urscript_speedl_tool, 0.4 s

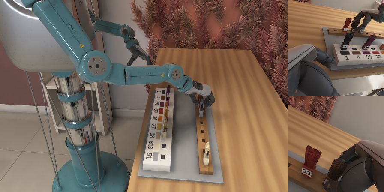R 215 567 837, 14 93 33, 98 -9 -17, 19, tips 15 31 124, 21 64 125, 4 66 126. L -44 522 1053, -24 60 -76, -96 -27 8, 96, tips 15 12 123, 21 -106 124, 4 -106 125. Base. Camera 620, -2 53 85, 100 3 0

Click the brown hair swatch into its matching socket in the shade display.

speedl(in_tool([0.000, -0.001, 0.007, 0.00, 0.00, 0.00]), a=5) # right
rq_move(255) # right
set_thumb([0.000, 0.015, -0.001]) # right
set_index([0.000, -0.011, -0.001]) # right
set_middle([0.000, -0.013, 0.000]) # right
speedl(in_tool([0.000, 0.000, 0.000, 0.00, 0.00, 0.00]), a=5) # left
rq_move(0) # left
set_thumb([0.000, 0.000, 0.000]) # left
set_index([0.000, 0.000, 0.000]) # left
set_middle([0.000, 0.000, 0.000]) # left
set_base([0.000, 0.000, 0.000])
